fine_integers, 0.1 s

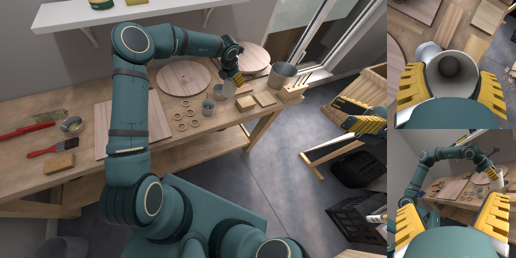R 445 -211 366, 10 99 -7, 93 -12 -34, 87. L 689 98 181, 37 -20 -91, -47 -89 0, 72. Camera 73 28 656, 49 22 -84, 41 -91 0
44505,-21118,36600,-14719,-9285,-9977,8700,68916,9803,18080,28819,-7107,6356,7231

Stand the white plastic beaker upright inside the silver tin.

44506,-21129,36595,-14718,-9283,-9977,8699,69476,10276,17980,28866,-6985,6367,4451
